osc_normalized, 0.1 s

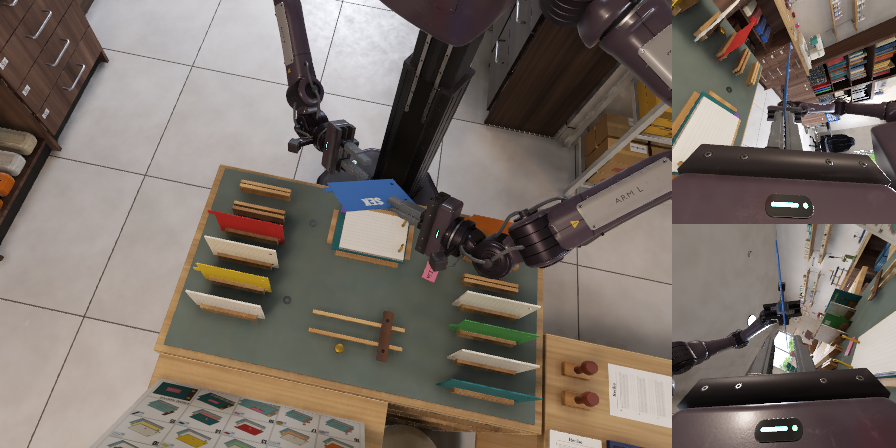R 323 78 156, 23 90 37, 44 24 -87, 26. L 375 190 215, 5 -96 -29, -46 -28 84, 1. Base. Camera 770 323 988, -34 -22 -91, -65 76 6

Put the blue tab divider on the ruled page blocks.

[0.000, 0.000, 0.000, 0.000, 0.000, 0.000, 0.53, -0.014, 0.009, -0.004, -0.014, 0.009, 0.006, 1.00, 0.000, 0.000, 0.000]
